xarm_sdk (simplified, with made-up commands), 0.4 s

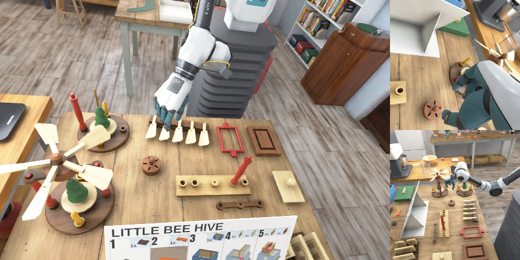R 555 -355 263, -1 2 -100, 79 -61 -2, 24, tips 15 20 124, 15 74 126, 7 43 74, -10 40 66, -22 39 59. Base. Camera 976 -423 714, -64 21 -74, 13 98 17
arm.set_servo_cartesian([554.9, -355.4, 262.8, -179.0, -0.4, 52.3])
arm.set_gripper_position(209)
arm.move_thumb(15.1, 20.1, 124.3)
arm.move_index(15.3, 74.0, 125.6)
arm.move_middle(6.5, 43.4, 74.3)
arm.move_ring(-9.8, 40.3, 65.9)
arm.move_little(-21.5, 39.1, 59.4)
base.move(0.0, 0.0, 0.0)

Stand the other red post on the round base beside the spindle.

arm.set_servo_cartesian([608.8, -245.7, 257.3, -178.8, -0.9, 80.0])
arm.move_thumb(15.2, 20.1, 124.4)
arm.move_middle(6.5, 43.5, 74.4)
arm.move_ring(-9.8, 40.4, 65.8)
arm.move_little(-21.4, 38.7, 59.0)
base.move(0.0, 0.1, 0.0)
